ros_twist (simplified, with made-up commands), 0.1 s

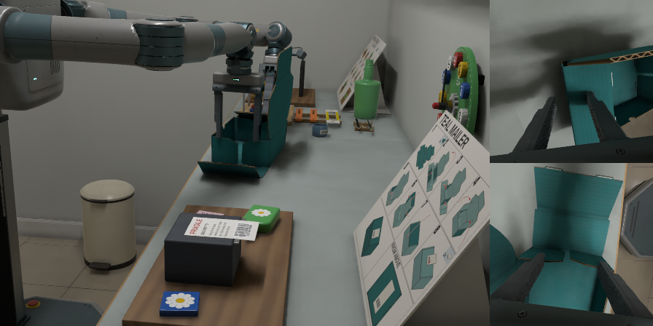R 618 82 928, 0 0 -100, -100 8 0, 89. L 668 358 928, -4 -47 -88, -8 -88 47, 52. Base. Camera 869 -1443 1332, -14 94 -30, 99 16 3

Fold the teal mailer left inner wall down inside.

right_twist: {linear: {x: 0.000, y: 0.000, z: 0.000}, angular: {x: 0.00, y: 0.00, z: 0.00}}
right_gripper: {position: 0.090}
left_twist: {linear: {x: -0.007, y: -0.094, z: -0.009}, angular: {x: -0.04, y: 0.00, z: 0.00}}
left_gripper: {position: 0.052}
cmd_vel: {linear: {x: 0.000, y: 0.000}, angular: {z: 0.00}}
